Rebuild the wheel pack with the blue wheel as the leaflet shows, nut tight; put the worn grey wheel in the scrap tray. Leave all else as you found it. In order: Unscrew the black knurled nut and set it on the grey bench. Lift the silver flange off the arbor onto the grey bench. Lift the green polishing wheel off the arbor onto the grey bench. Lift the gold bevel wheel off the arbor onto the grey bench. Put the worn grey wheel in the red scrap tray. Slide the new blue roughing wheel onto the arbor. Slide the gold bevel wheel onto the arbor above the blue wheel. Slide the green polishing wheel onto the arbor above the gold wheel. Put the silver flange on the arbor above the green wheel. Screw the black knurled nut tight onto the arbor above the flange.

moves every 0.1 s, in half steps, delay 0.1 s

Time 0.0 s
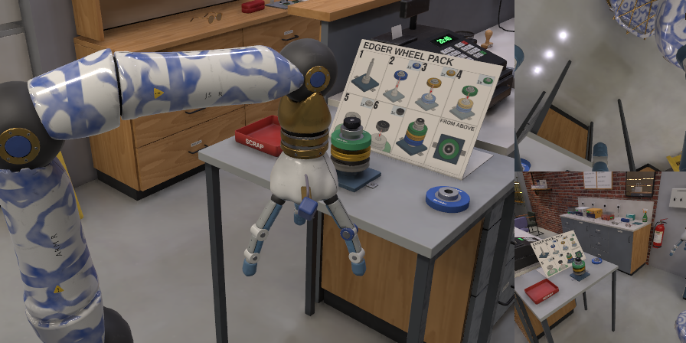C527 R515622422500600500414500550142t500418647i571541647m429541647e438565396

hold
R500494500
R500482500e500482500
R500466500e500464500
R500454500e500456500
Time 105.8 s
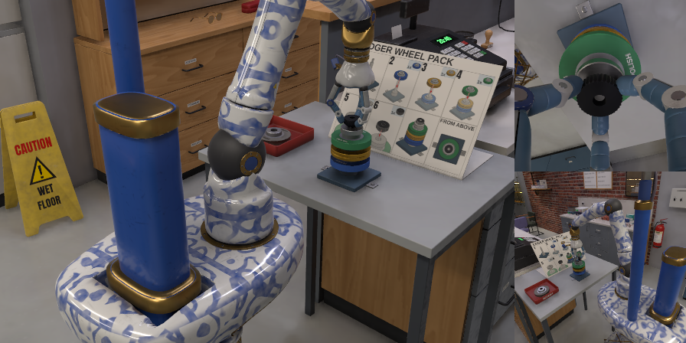C527 R556645596500600500598500482034t500474645i522512645m479512645e515550533

R501500501500618500500
R501500501500618500500
R501500501499618499500t500520492i477487488m523486487
R501500501499618499500t500520491i477486487
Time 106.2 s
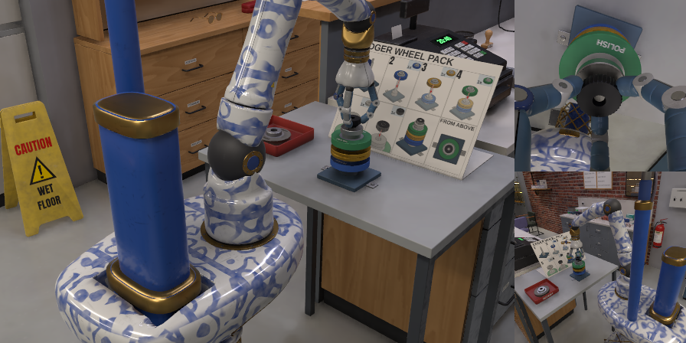C527 R556645596499600500557501418034t500474645i521513645m479512645e513550535

R501500501500610500500t500515494i482489491m518489491
R501500501500570500500t500505498i494496497m507496497
Rt500499500i501500500m499500500
Rt500498500i501500500
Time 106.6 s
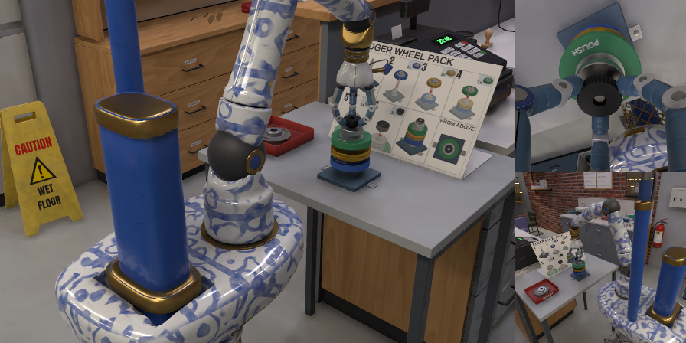C527 R556645596499600500486500401036t500474645i522513645m478513646e511550536

R503500500t500498500i501500500m499500500
R503500500500500500500t500498500i502501500m499500500
Rt500497500i503501500m498501500
Rt500498500i502501500m498500499
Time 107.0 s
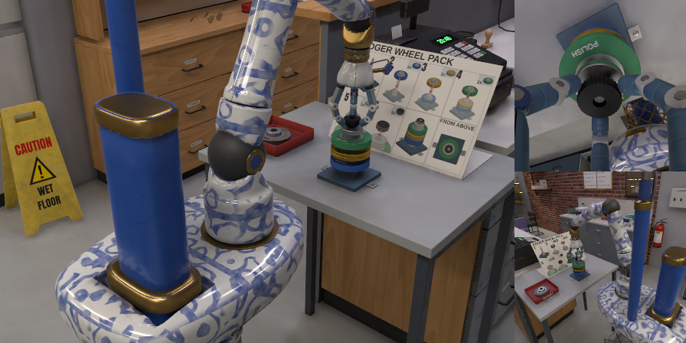C527 R556645596500600500486500401041t500471646i524514645m475514646e511550536

hold
hold
R500500500500492500500m501500500
R500500500500450500500m501500500
R500500500500406500500t500499500i502501500m499501501
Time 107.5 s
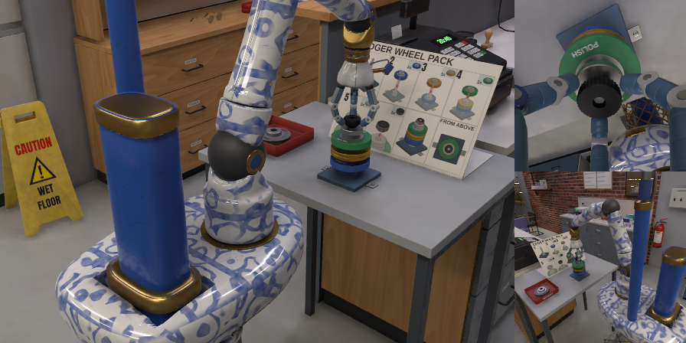C527 R556645596500600500487500401044t500469646i525515646m474514645e511550536

R500500500500386500500
R500500500500382500500m498501501e513500488
R500500500500382500500t500499501i502501501m498501501
R501500499501382501500t500498501
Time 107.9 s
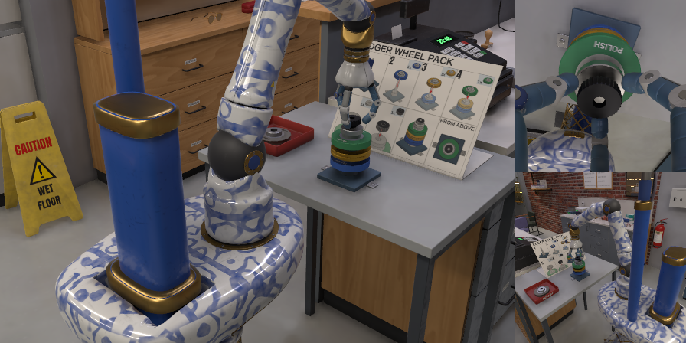C527 R556645597500600500561500421046t500468646i527516646m473515646e513550535

R500500500501382501500m499501500
R500498500500382500500m499501500
R499498499500382500500
R500500500500382500500
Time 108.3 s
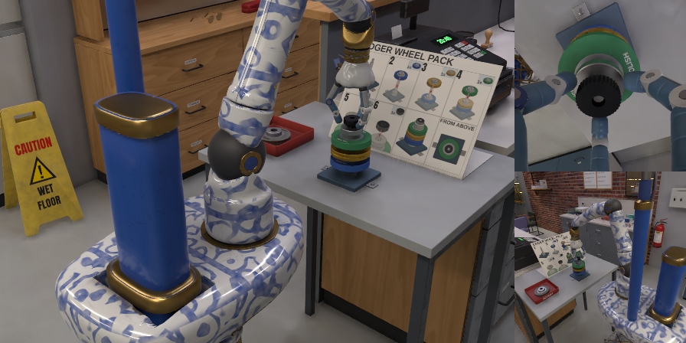C527 R556645597500600500600500497050t500467646i528516646m471516647e516551533

R500500500500380500500e519504488
R501500499500382500500
R501500499500382500500
R500500500499382501500
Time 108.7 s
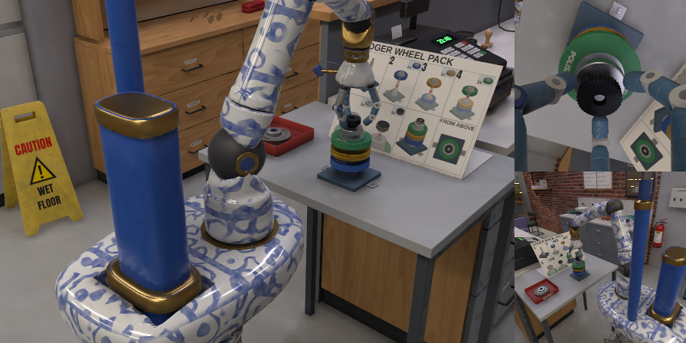C527 R556645596500600500565500576050t500467647i528516646m471516647e519551531

R500498500499382501500
R500500500500382500500
R500500500500382500500
R500500500500382500500e526508484
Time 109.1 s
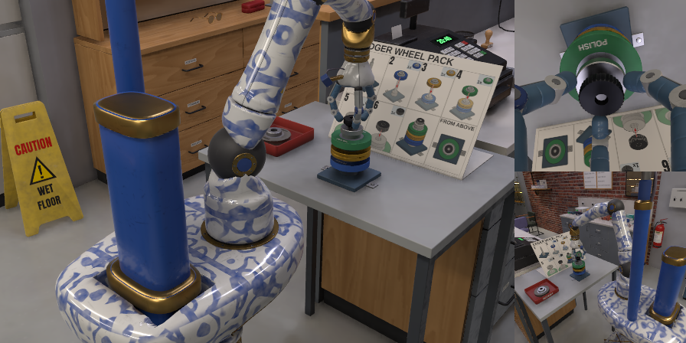C527 R556645596500600500482500598050t500467647i528516646m471516647e522552529

R500500500500382500500
R501500499500382500500
R500500500500382500500
R500500500500382500500
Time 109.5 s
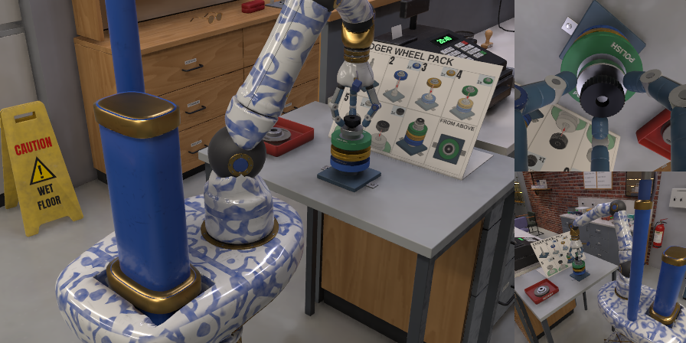C527 R556645596500600500413500549050t500467647i528516646m471516647e527554525

R500500500500382500500e536520481
R500500500500382500500t500503500i498499500m502499500
R500500500500380500500t500505500i496498500m504498500
R500500500500390500500m504498500
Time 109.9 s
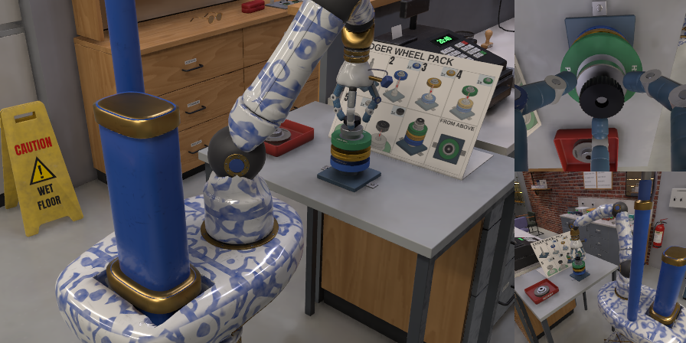C527 R556645597500600500407500463049t500467647i528516646m471516647e535558521

R500500500500430500500t500505500i496498500m504498500
Rt500504500i496498500m504498500
Rt500505498i494496497m508496497
Rt500511495i485491493m517491492
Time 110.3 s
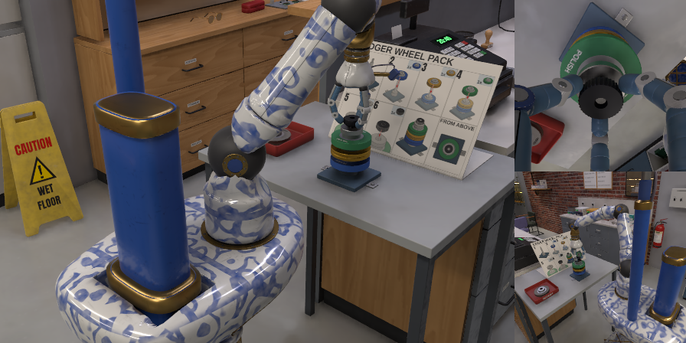C527 R556645597500600501439500421040t500473646i524514646m474514647e540561519

Rt500507497i489494495m512493495
R500498500500500500500t500508497i488494495m513493494
R500498500500526500500t500509496i486492494m516492493
R500498500500574500500t500510496
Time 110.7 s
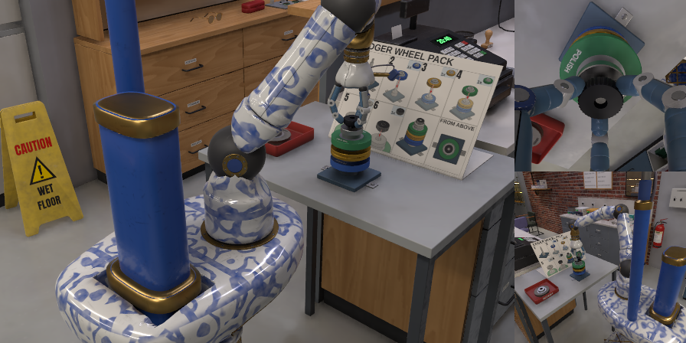C527 R556645597500600500438500421036t500475645i522513645m476513646e540561519

R500498500500606500500m515491493
R500498500500616500500t500511496i483492493m516489493
R501498499500620500500t500513495i481492491m518488491
R500498500500618500500t500514494i478490489m520486489e471486515
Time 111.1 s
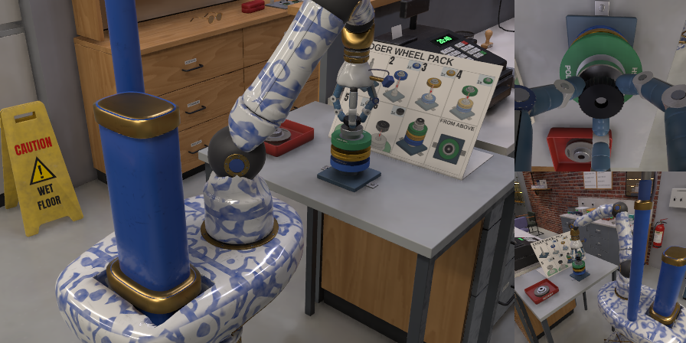C527 R556645597500600500402500478035t500476645i523512646m477514646e533557523

R500498500500618500500t500515494i478490489m521486489
R500498500500618500500m520486489
R501498501499618499500t500514494m519487490
R501498501500618500500i479491490
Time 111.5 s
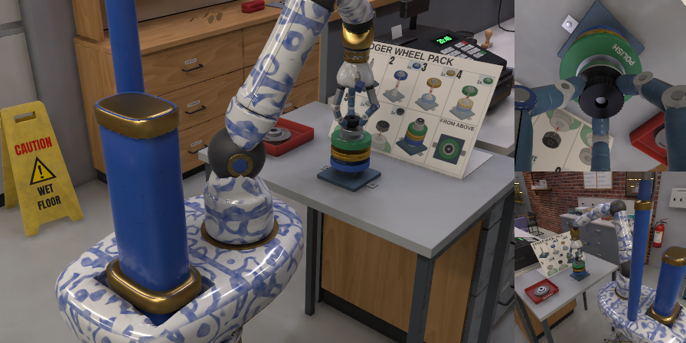C527 R556645596500600500421500562034t500476645i523512646m477513646e526554526

R501496501500618500500
R501498501500618500500t500513494i479492490m517488491
R501498501499618499500
R503496500499620499500
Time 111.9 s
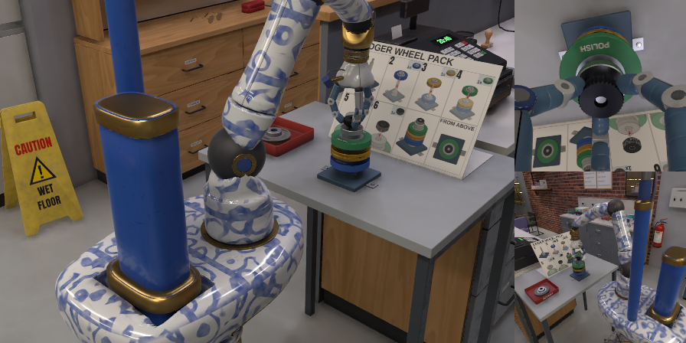C527 R555645596499600500498500600035t500475645i523512646m478513646e521552529

R503496500501618499500e490496507
R503498500501618499500
R504498499500618500500t500515493i479492490m519488490
R503496500499620499500
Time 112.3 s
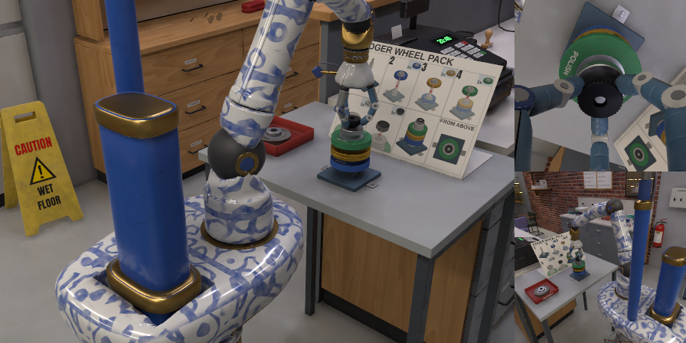C527 R555645597500600500576500565035t500475646i522511645m477512646e518551531

R503496500499618499500
R503496497500618500500
R503496497501618499500
R501496499499618499500
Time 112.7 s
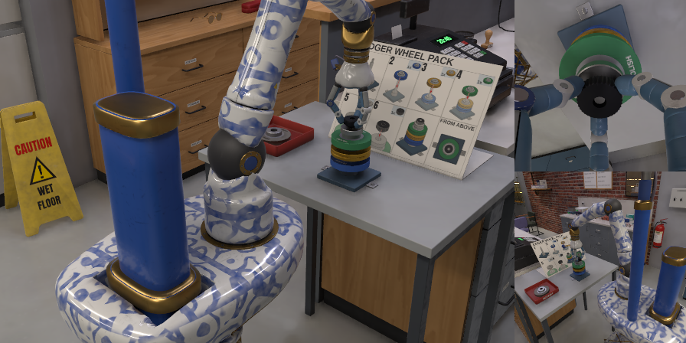C527 R556645597499600500598501482035t500474645i522511645m477512646e515551534

R501496499499620499500
R501496499499620499500
R501496499500618500500t500516493i479492490m521488489
R501496499500618500500
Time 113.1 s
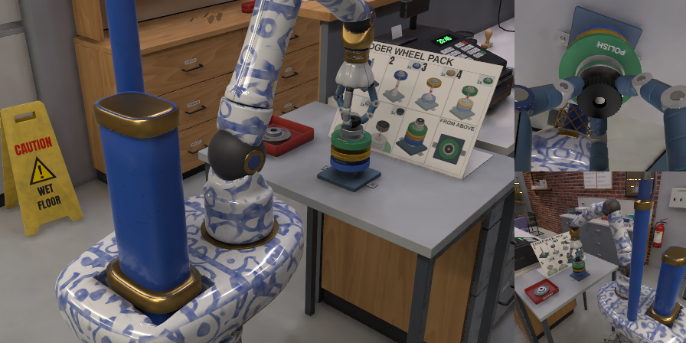C527 R556645597500600500548500413035t500475645i521512645m476512646e513550536

R500496497500594500500t500508497i489495496m511494496
R499496499499546499500t500499500i500499500m501500500
Rt500499500i501500500m499500500
R500498500500500500500t500499500i501501500m499500500
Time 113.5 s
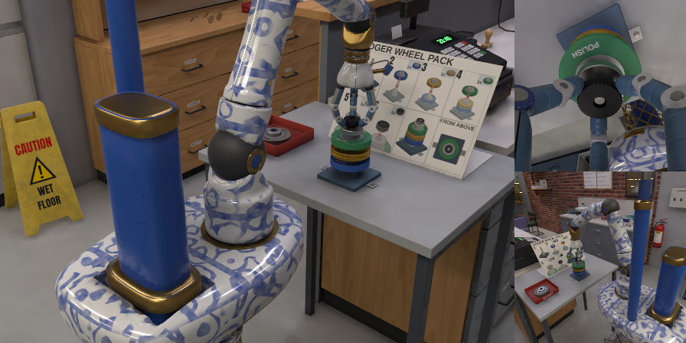C527 R556645597500600500488500401035t500474645i522512646m476512646e511550537

Rt500498499i501501499m499501499e506500495
Rt500498500i502501500m498501500
Rt500497500i503502499m497502499
Ri503502500
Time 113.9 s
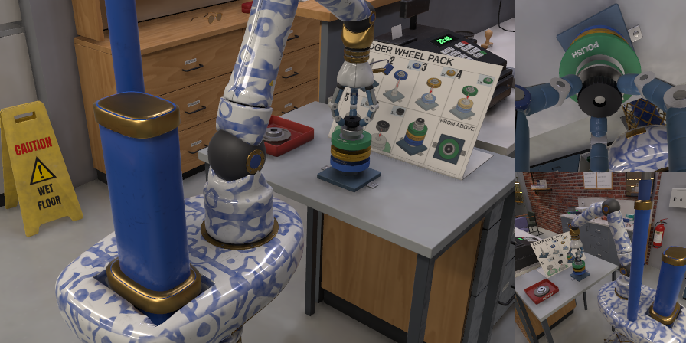C527 R556645597500600500486500401041t500471645i524513646m473513646e512550536

Rt500497500i503502500m498502500
Rt500497501i503502501
R500500500500474500500m500502501
R500500500500426500500
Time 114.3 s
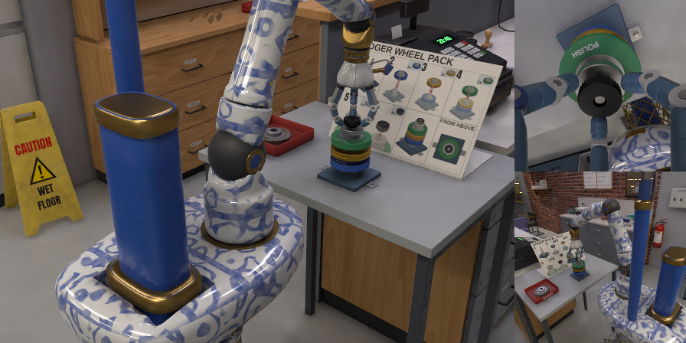C527 R556645597500600500486500401048t500468646i527515646m471515646e512550536

R500498500500394500500
R500498500500384500500
R500500500500382500500
R501500499500380500500
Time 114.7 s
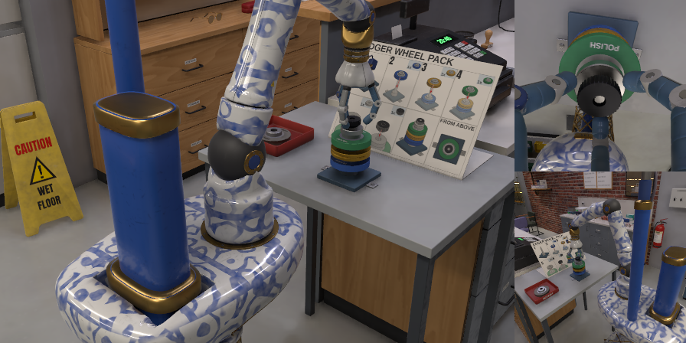C527 R556645597500600500552500415050t500467646i529516646m471517647e513550535

R500500500500380500500
R500500500499382501500
R500500500499382501500e519504488
R500500500501382501500
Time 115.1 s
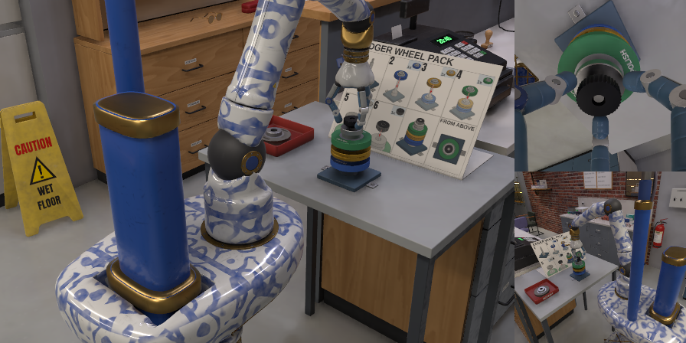C527 R556645597500600500599500486050t500467646i529516646m471517647e515550534

R499498499501382501500
R499500499500380500500
R500500500499382501500
R501500501499382501500
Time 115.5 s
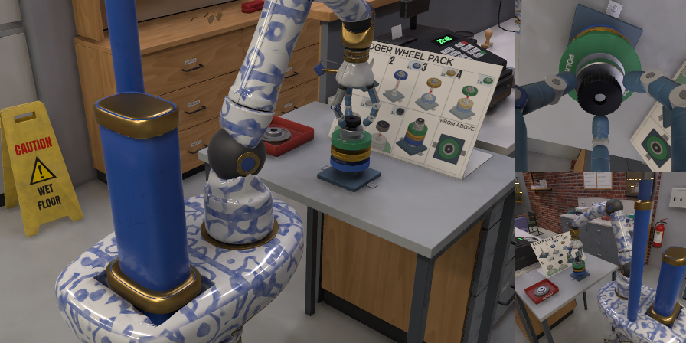C527 R556645596500600500573500569050t500467646i529516646m471517647e518551531

R501500501500382500500
R500500500500382500500e519506485
R499500499500380500500
R501500499500382500500
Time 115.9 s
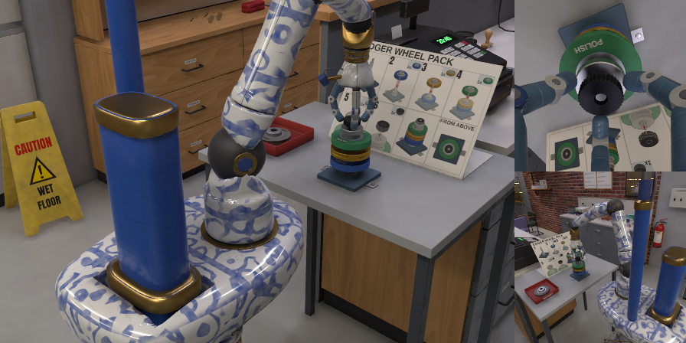C527 R556645597500600500493500600050t500467646i529516646m471517647e522552529

R500498500500382500500
R500500500499380501500
R500500500499382501500e533514483
R500500500500382500500
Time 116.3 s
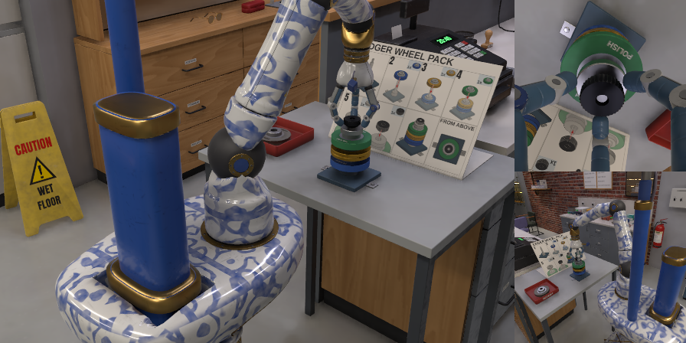C527 R556645596500600500418500558050t500467646i529516646m471517647e526554526

R500500500500382500500
R500500500500382500500
R500500500501382501500t500505500i496498500m504497500
R499500499500382503500e544526480
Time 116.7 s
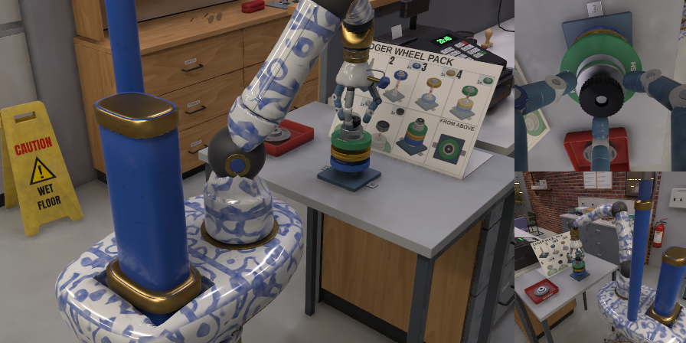C527 R556645597500600500404500473050t500467646i529516646m471517647e533557523

R500500500500410500500t500505500m504497500
R501500501500456500500t500504500i496498500m505498500
Rt500502500i498499500m503499499
Rt500508497i489494496m513493495
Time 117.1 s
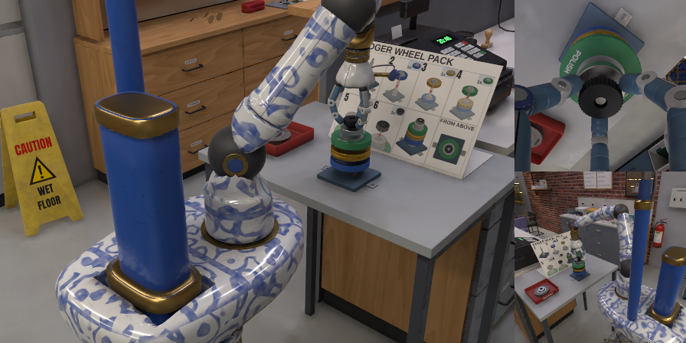C527 R556645597500600500439500421040t500473646i525514646m474514647e540561520

Rt500511495i485492493m517491492
Rt500509496i487493494m515492493
R500500500500508500500i489494495m514493494
R500498500500550500500i488493495m515492494
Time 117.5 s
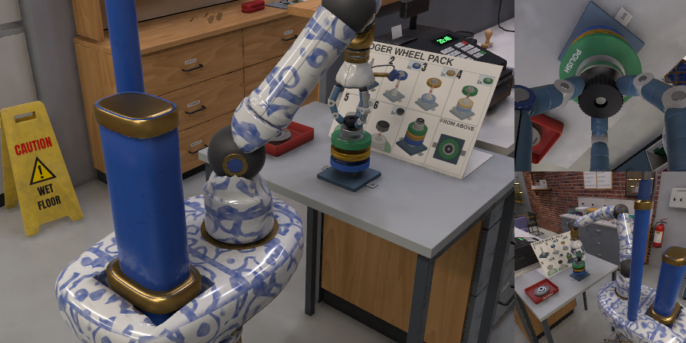C527 R556645597500600500438500421035t500475645i522513645m476513646e540561520

R501498499500594500500t500509497
R500498500500614497500t500510496i485493494m516490493
R500498500500618497500t500512495i483492492m518489491
R500498500500618500500t500513494i481491491m520488490
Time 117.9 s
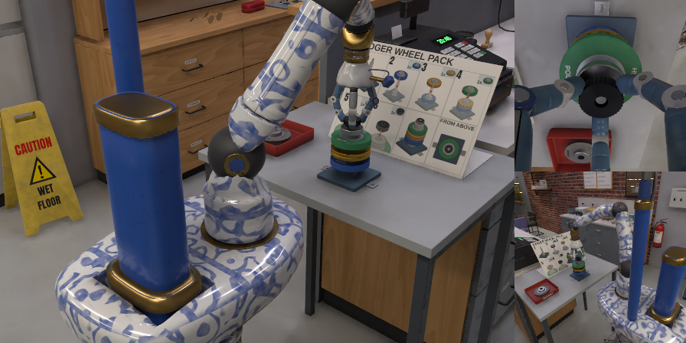C527 R556645597500600500403500478035t500475645i523512646m477513646e534557522

R500498500500618500500t500514494i480491490m520487490
R500498500500618500500
R500498500500618500500m519487490e478492512
R501498501500618500500
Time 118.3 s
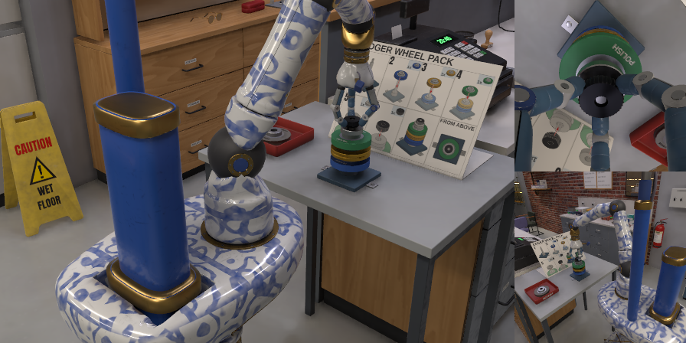C527 R556645596500600500421500562035t500476645i523512646m478513646e526554526

R501498501499618499500
R501498501499618499500
R503498500501620499500
R503498500501618499500
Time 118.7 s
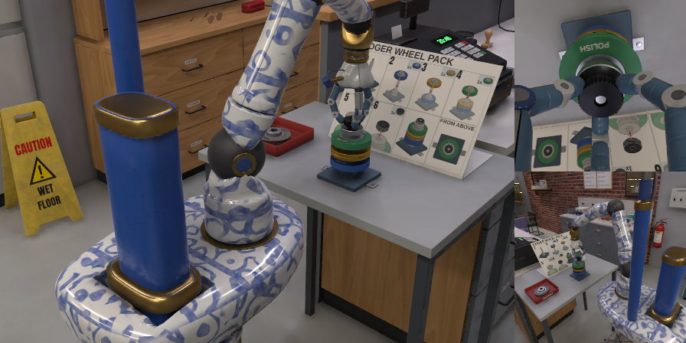C527 R556645596500600500487500599035t500475645i523512645m478513646e522552529

R503498500500618500500t500514494i479493490m518488490
R503498500500618500500
R503498500499618499500
R503498500499618499500
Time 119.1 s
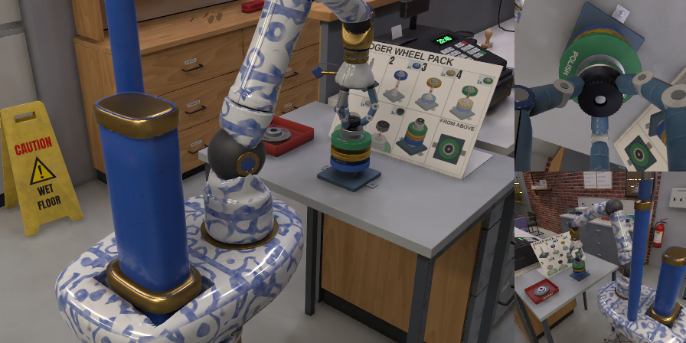C527 R555646596500600500576500565035t500475646i523511645m478512646e518551531

R503498500500618500500e493498504
R503498500501618499500
R503498497500618500500t500516493i479492490m520488489
R501498499499620499500
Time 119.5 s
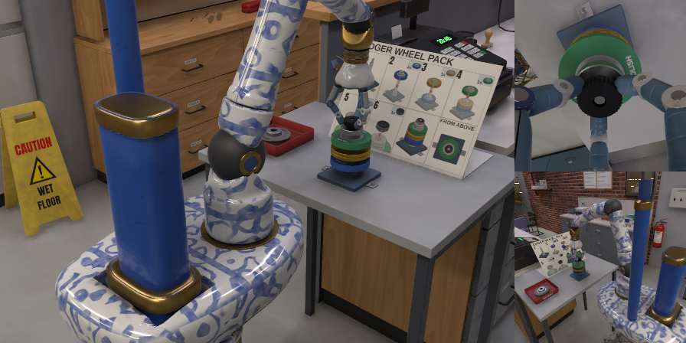C527 R556646597500600500598500482035t500475646i522512645m477512646e516551533

R501498499499618499500
R501496499500618500500
R501498499500618500500
R501498499499618499500
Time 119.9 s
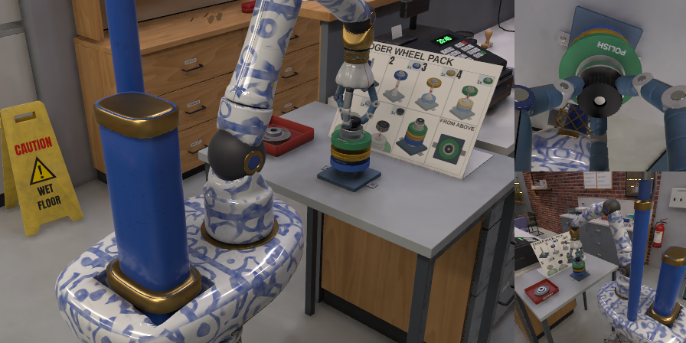C527 R556646597499600500558500418034t500475645i522512645m476512646e513550535

R501496499499610499500t500512495i485494493m517491492
R500496500500570500500t500504499i495498498m506497498
R500496500500526500500t500499500i501500500m501500500
Rt500498500i501500500m499500500
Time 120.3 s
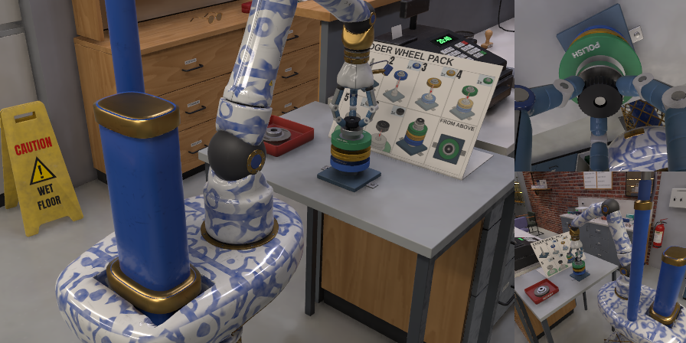C527 R556646597500600500488500401035t500475645i522513645m476512646e511550537

Rt500498500i501501500m499500500
Rt500498500i502501500m499500500
R499500499t500497500i503502500m497501499
hold
Rt500498500i502501500m498502500
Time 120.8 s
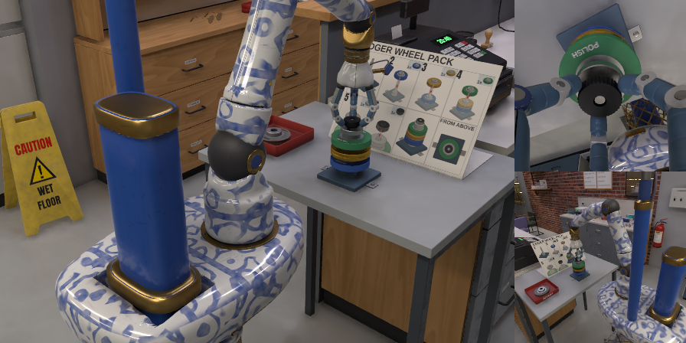C527 R556645597500600500486500401042t500471646i525514646m473513647e511550537

Rt500498500i502501500
R500500500500492500500t500497501i502501501m500502501
R500500500500452500500i502501501m500502500
R500500500500408500500i502501501
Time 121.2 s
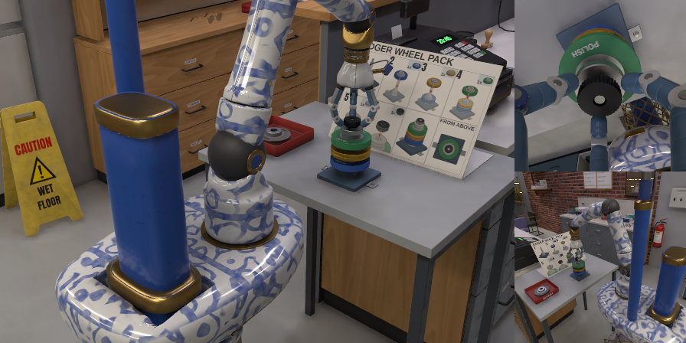C527 R556645596500600500489500401047t500468646i527515646m471515646e511550537

R501500499500386500500e513500488
R501500499500382500500
R501500499500380500500
R499500501500382500500
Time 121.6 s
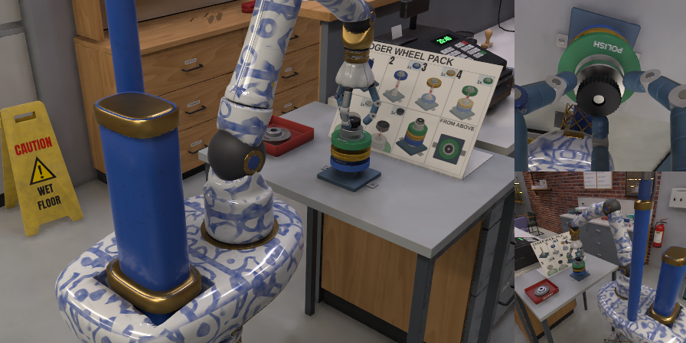C527 R556645596500600500552500415050t500467647i529516647m471517646e513550535

R499500501500380500500
R500500500500382500500
R501498499499382501500
R501498499499382501500e519504488
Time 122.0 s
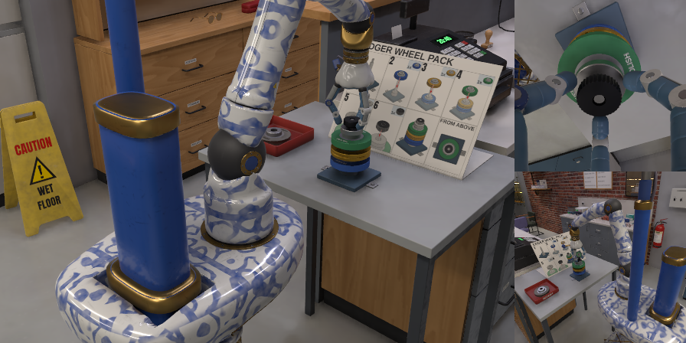C527 R556646597501600500599499487050t500467647i529516647m471517646e515550533

R500500500501382501500
R500500500501382501500
R500500500499382501500
R500500500499382501500
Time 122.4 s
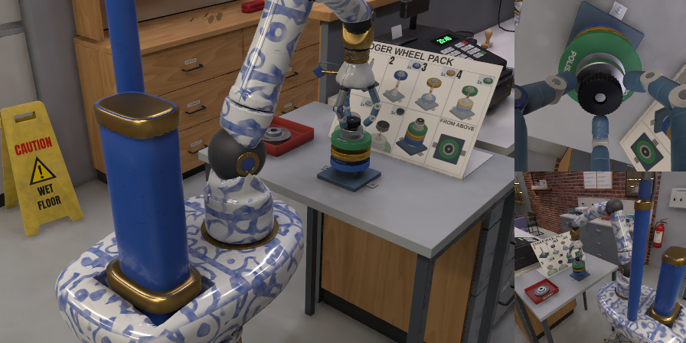C527 R556645596500600501565500576050t500467647i529516647m471517646e518551531

R500500500500382500500
R500500500500382500500
R500500500500382500500e523508484
R500500500500382500500
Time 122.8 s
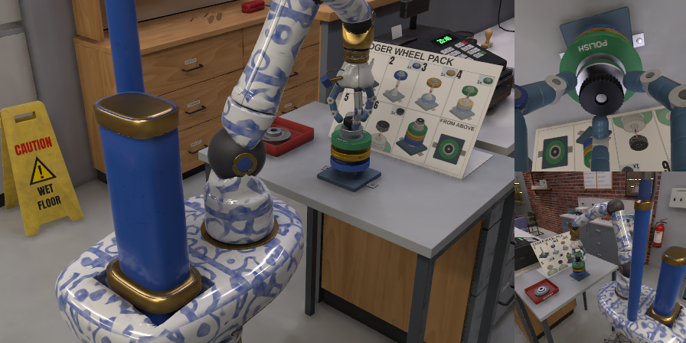C527 R556645596500600500483500598050t500467647i529516647m471517646e522552529

R501500499500382500500
R500500500500382500500
R500500500500380500500
R500500500499382501500e535516482
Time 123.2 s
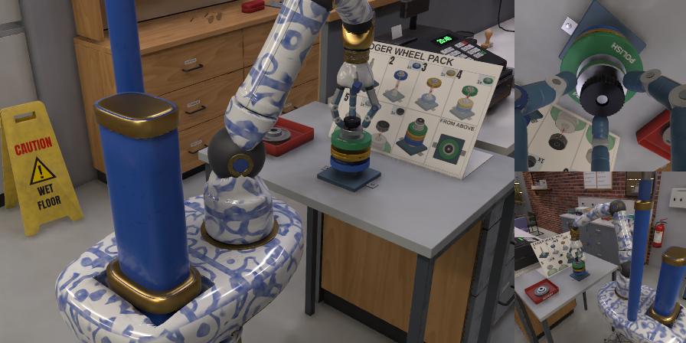C527 R556645597500600500412500548050t500467647i529516647m471517646e527554526

R500500500499382501500
R500500500500382500500t500503500i497499500m502499500
R500500500500382500500t500505500i495498500m504498500
R500500500500390500500t500505500
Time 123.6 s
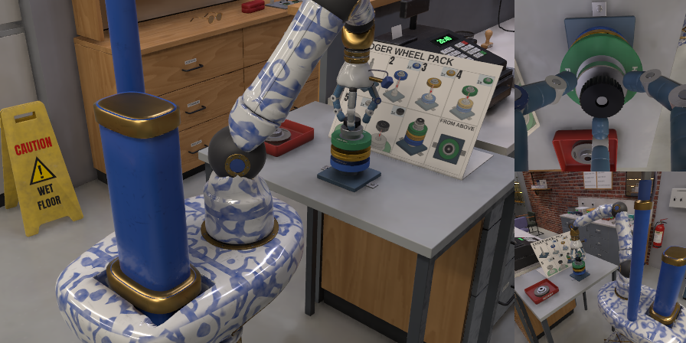C527 R556645597500600500407500463049t500467647i528516647m472517646e534557522

R500500500500432500500t500505500i496497500m504498500
R499500499500476500500t500504500i497498500m504498500
Rt500502499i498498499m502499499
Rt500506497i491495496m508495497
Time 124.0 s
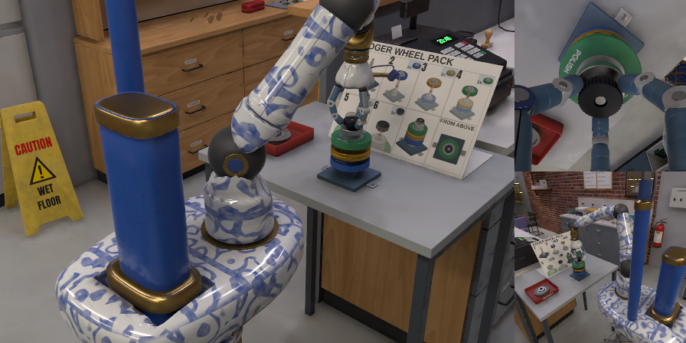C527 R556645597500600500439500421039t500473647i523514647m475514647e539560520

Rt500509496i488493495m511494495
Rt500510497i488493495m512493495
R500498500500526500500t500511496i486492494m514492494
R500498500500574500500
R500498500500608500500e470482514
